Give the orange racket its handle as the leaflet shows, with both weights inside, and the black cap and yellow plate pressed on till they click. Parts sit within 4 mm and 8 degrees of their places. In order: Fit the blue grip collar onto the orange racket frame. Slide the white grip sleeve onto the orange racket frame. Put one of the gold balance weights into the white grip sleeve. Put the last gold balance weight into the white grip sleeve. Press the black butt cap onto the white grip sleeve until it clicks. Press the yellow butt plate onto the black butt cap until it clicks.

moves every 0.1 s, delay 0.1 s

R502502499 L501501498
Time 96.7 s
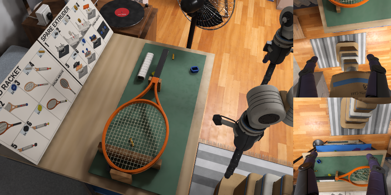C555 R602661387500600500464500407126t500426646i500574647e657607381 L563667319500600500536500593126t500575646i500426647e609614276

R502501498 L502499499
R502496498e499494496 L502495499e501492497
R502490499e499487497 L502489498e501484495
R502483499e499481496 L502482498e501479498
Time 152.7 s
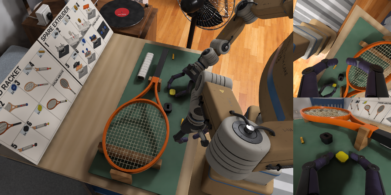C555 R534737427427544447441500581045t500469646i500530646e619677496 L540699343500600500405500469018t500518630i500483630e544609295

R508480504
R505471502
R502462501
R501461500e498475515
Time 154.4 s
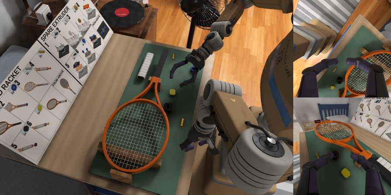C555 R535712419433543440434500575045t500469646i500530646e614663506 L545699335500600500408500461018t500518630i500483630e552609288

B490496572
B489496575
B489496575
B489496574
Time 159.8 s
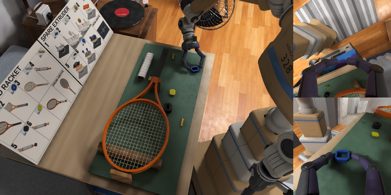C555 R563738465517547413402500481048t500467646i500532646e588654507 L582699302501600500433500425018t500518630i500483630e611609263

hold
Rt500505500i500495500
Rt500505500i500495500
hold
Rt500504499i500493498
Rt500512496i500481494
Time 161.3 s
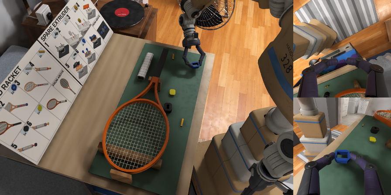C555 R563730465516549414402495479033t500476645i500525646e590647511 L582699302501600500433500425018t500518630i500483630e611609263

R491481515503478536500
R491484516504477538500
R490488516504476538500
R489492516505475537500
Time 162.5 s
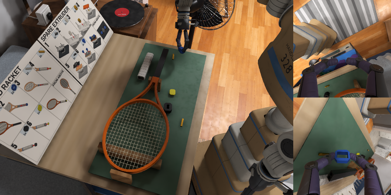C555 R546724484499578438538443427033t500476645i500525646e593637514 L582699302501600500433500425018t500518630i500483630e611609263

R483512512512468528500
R484512512512469526500
R484510511511472523500
R486509509509479518500
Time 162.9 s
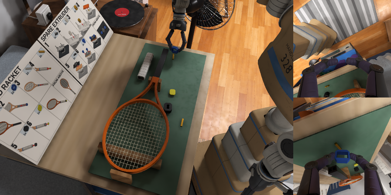C555 R538730490493586449584478451033t500476645i500525646e590637512 L582699302501600500433500425018t500518630i500483630e611609263

R487506507506486513500
R488504505504492507500
R489502504502496503500
R490501503
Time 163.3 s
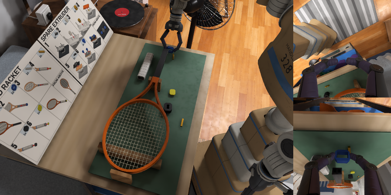C555 R532732493487588455596499471033t500476645i500525646e587637510 L582699302501600500433500425018t500518630i500483630e611609263

R495500501
hold
hold
hold
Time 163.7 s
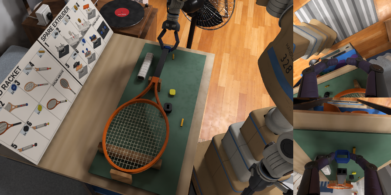C555 R529732494487588455596500472033t500476645i500525646e584638509 L582699302501600500433500425018t500518630i500483630e611609263

hold
hold
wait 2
R500493495500500501500
R499487491499500501500
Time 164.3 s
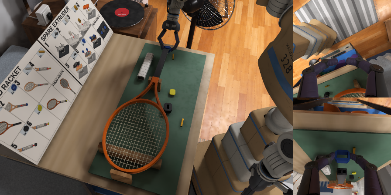C555 R529732494487588455596500472033t500476645i500525646e584638509 L582699302501600500433500425018t500518630i500483630e611609263

R499485489
R499487489499499500500
R498492490
R498496491
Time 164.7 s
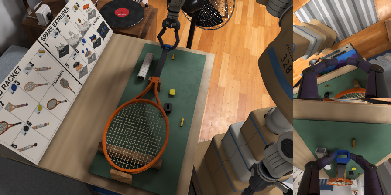C555 R528726490486588454596500473033t500476645i500525646e586635510 L582699302501600500433500425018t500518630i500483630e611609263

R498499491
R499500491
R499501491
R499500492
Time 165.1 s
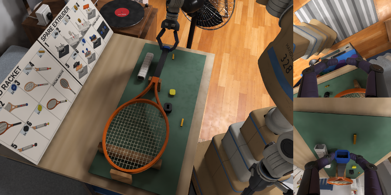C555 R527726486487588454596500473033t500476645i500525646e586635510 L582699302501600500433500425018t500518630i500483630e611609263

hold
hold
R501501499
hold
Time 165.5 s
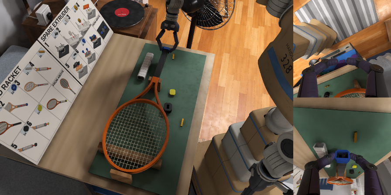C555 R526726485487588454596500473033t500476645i500525646e585635509 L582699302501600500433500425018t500518630i500483630e611609263

hold
R498500489
R495500477
R492501467
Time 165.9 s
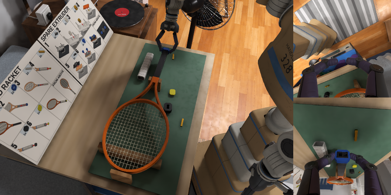C555 R525726482487588454596500473033t500476645i500525646e585635509 L582699303501600500433500425018t500518630i500483630e611609263

R490501461
R489500458
R489500458
R489501458
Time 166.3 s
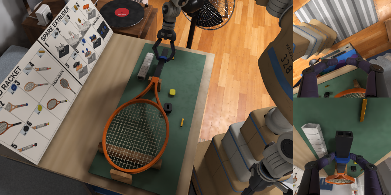C555 R521726466487588454596500473033t500476645i500525646e580635505 L582699302501600500434500425018t500518630i500483630e611609263

R489501459
R489500459
R490500460
R491501466
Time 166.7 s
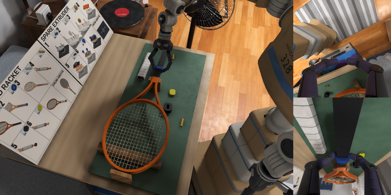C555 R516726449487588454596500473033t500476645i500525646e573636499 L582699302501600500433500425018t500518630i500483630e611609263

R494501475
R497500482
R498500488
R499501493
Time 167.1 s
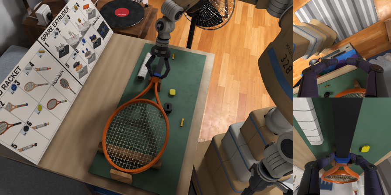C555 R513726439487588454596500473033t500476645i500525646e568637493 L582699302501600500433500425018t500518630i500483630e611609263

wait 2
R501500500t500516495i500475491
Rt500506499i500491498
Rt500499500i500501500
R501499500t500497500i500503500
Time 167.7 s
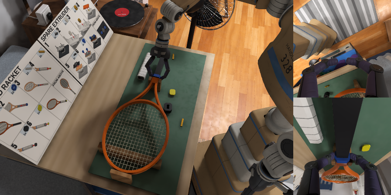C555 R513726438487588454596500473034t500475646i500526646e567637492 L582699302501600500434500425018t500518630i500483630e611609263

R502490503t500495500i500504500
R503481507t500498500i500501500
R502477510501500500500t500498500i500502500
R498479514502500500500t500498500
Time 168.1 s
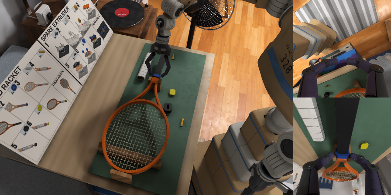C555 R513719441486588454596501473041t500471646i500529646e569634495 L582699302501600500433500425018t500518630i500483630e611609263

R487487522505500499500
R477497532508500497500i500501500
R474506534510500496500
R475512531511500497500
